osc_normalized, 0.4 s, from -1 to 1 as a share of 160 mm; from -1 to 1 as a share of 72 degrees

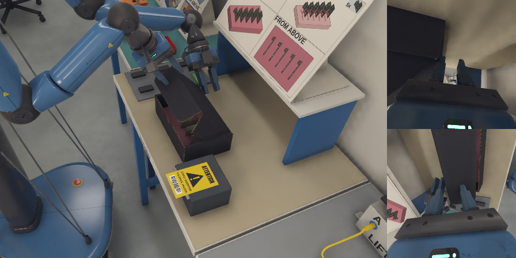R 508 -83 194, 51 14 -85, -82 -22 -53, 42. L 643 -22 76, 22 -67 -71, 95 30 0, 30. Base. Camera 424 -867 794, 14 68 -72, 99 -15 4

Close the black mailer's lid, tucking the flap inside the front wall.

[-0.008, 0.003, -0.127, 0.001, -0.009, -0.001, 0.10, 0.000, 0.000, 0.000, 0.000, 0.000, 0.000, 0.36, 0.000, 0.000, 0.000]
